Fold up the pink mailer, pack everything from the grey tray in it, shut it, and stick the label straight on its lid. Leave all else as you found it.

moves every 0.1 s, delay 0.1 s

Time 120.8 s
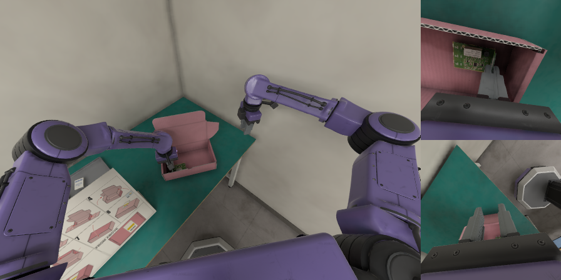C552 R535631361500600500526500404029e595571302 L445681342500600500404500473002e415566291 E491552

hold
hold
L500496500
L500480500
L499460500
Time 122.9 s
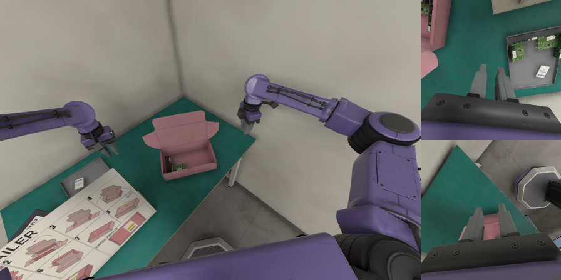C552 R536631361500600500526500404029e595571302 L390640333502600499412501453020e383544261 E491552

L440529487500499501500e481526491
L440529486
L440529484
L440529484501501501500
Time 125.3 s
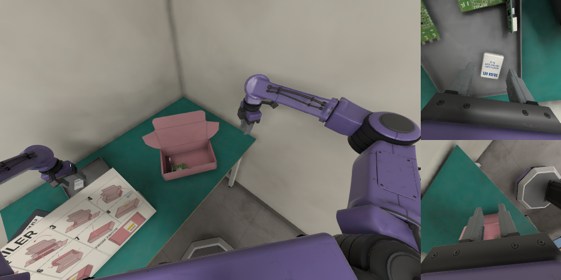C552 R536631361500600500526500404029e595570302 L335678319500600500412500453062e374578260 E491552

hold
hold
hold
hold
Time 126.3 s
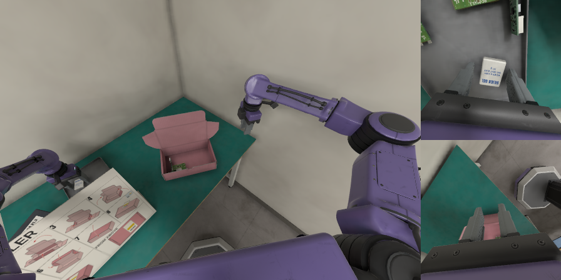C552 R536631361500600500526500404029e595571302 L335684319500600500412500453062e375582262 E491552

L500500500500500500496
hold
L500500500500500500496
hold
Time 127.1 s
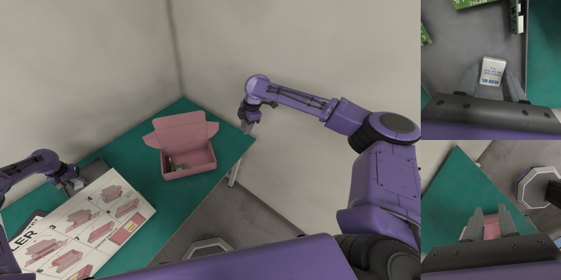C552 R535631361500600500526500404029e595571302 L335684319500600500412500453042e375582262 E491552

L500500500500500500496
hold
L500500500500500500496
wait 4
L500483500
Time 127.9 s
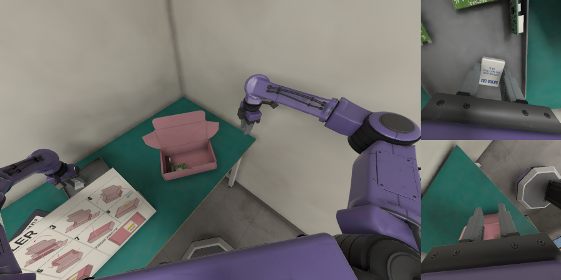C552 R535631361500600500526500404029e595571302 L335684319500600500412500453039e375582262 E491552

L503467501500501500500
L517454503500506500500
L534454505500511500500
L548456507500516500500e494457481
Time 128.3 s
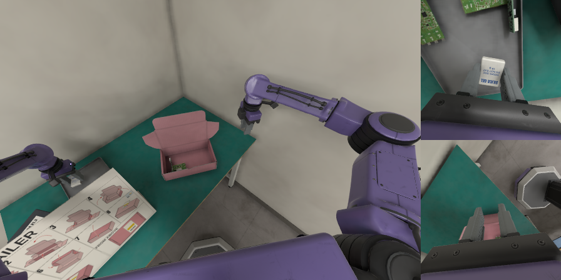C552 R536631361500600500526500404029e596571302 L338674320500600500410500456039e373575259 E491552

L554459508499517500500e497464485
L557461509499518500500
L558462508499518500500
L558463508500518499500
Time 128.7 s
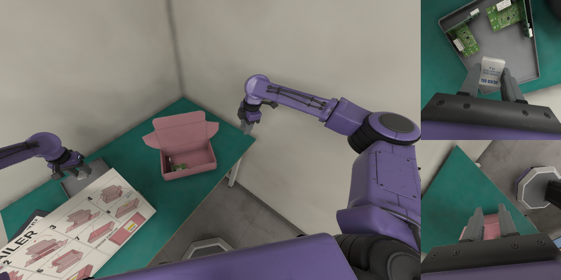C552 R535631361500600500526500404029e595571302 L353662322499600500404499472039e371562253 E491552

L559464507499519499500
L560465507499520500500e508478500
L561467507499521500500
L562469508500522500500
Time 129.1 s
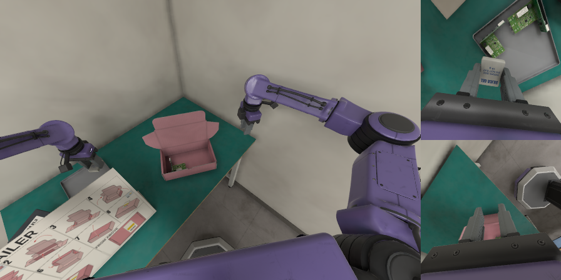C552 R535631361500600500526500404029e595571303 L375648325499600500400499496039e374552252 E491552

L563471507500522499500
L564473507500523500500e516483512
L565476506499524500500e517485514
L566480506499526500500e518488517
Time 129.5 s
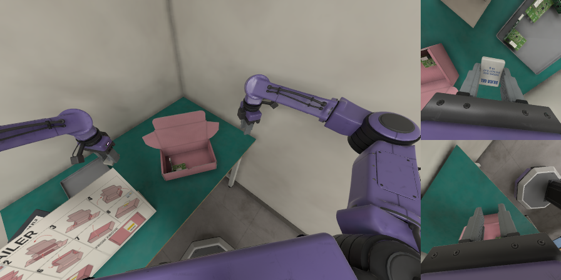C552 R535631361500600500526500404029e595570302 L396638328499600501402499522039e378545254 E491552

L567484507499527499500e521490521
L568491507500528499500e523493524
L568497508500528499500e525497527
L568506508500529499500e527503531
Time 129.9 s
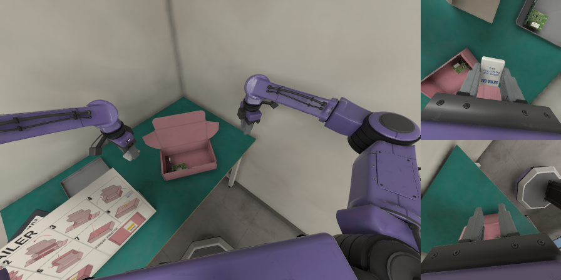C552 R535631361500600500526500404029e595571302 L419633330499600500414499552039e385541261 E491552

L566513510500528499500e530509534
L563522513500527499500e533515537
L560529515501525500500e535520537
L557534518501523500500e537526537
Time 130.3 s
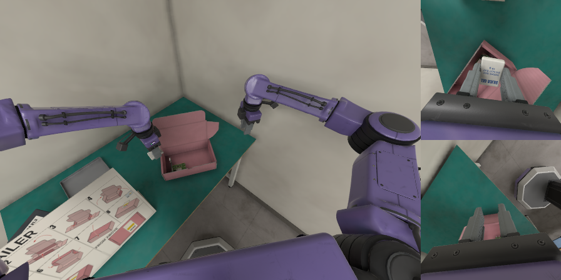C552 R535631361500600500526500404029e595571302 L441638334500600499436500577039e395543273 E491552

L555537520501521500500
L553538523501518499500
L551538526501517499500
L549537528501517499500
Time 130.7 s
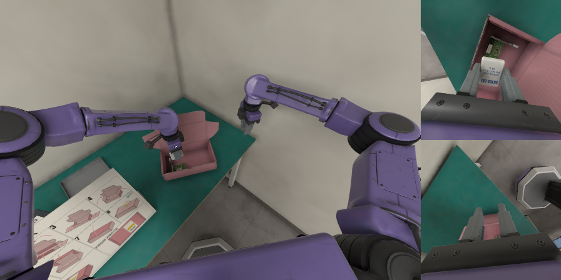C552 R535631361500600500526500404029e595571302 L460650340500600499456500590039e409553285 E491552

L546534528501517500500
L532524520501512500500
L517513511
Le502507501
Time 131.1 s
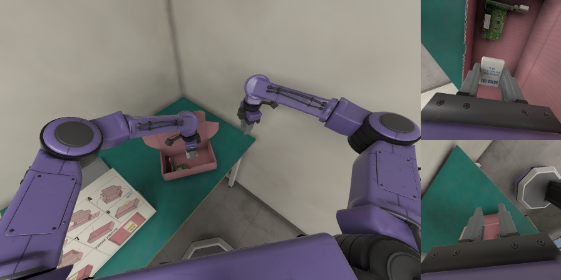C552 R535631361500600500526500404029e595571302 L474661348500600499473501596039e424566292 E491552

hold
hold
L499500501500500500500
L500500501
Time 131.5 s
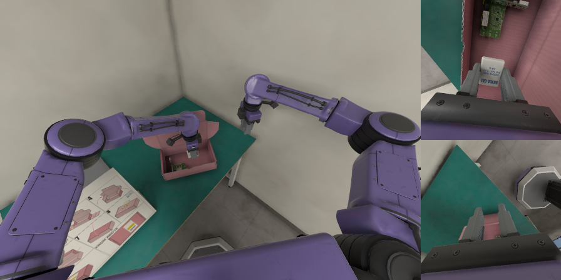C552 R536631361500600500526500404029e596570303 L475661349500600500473500596039e425568293 E491552

L500501502
L498509506
L497520511
L497533511
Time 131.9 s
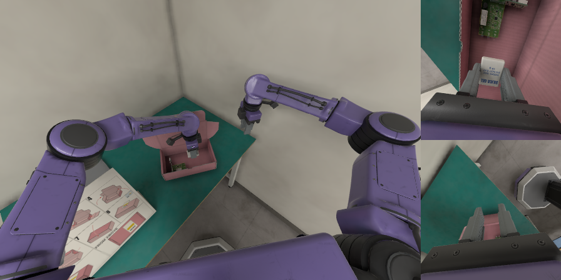C552 R535631361500600500526500404029e595570302 L475661349500600500473500596039e425568293 E491552

L499541507
L500545503
L500544500
L500535500
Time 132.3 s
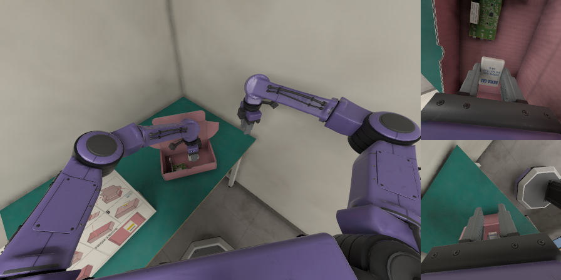C552 R535631361500600500526500404029e595570302 L474674352500600499473501596039e430578293 E491552

L500524499
L500512500
L500505500
hold
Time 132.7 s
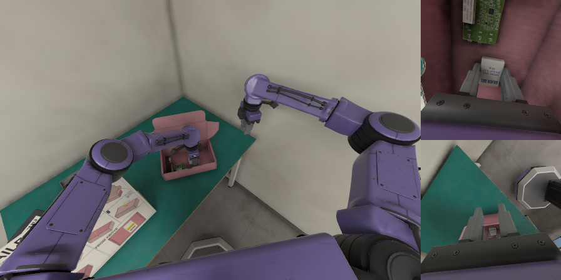C552 R535631361500600500526500404029e595570302 L474684352500600500473500596039e433585293 E491552

hold
hold
L500500500500500500513
hold
hold
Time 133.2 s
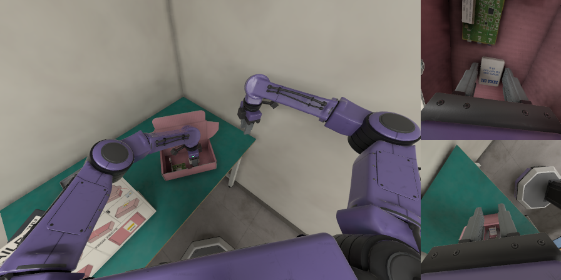C552 R535631361500600500526500404029e595570302 L474684352500600500473500596052e433585293 E491552

hold
L500488500e493494500
L500468500
L500449497
L502440491
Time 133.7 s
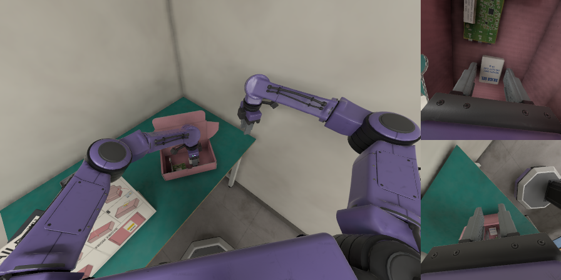C552 R535631361500600500526500404029e595570302 L474683352500600500473500596052e432584293 E491552

L493445483500501499500
L475457476500503498500e455458489
L454472472500504497500e442466483
L442482470500503497500e436475477
